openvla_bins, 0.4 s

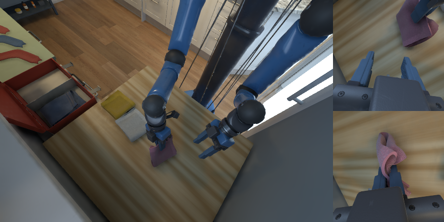R -25 150 639, 7 75 66, -73 -41 55, 10. L 130 143 571, -58 63 51, -18 -72 68, 55. Base. Camera 1483, 12 -46 -88

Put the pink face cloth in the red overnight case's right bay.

135 125 115 128 125 138 15 128 128 128 128 128 128 149 128 128 128
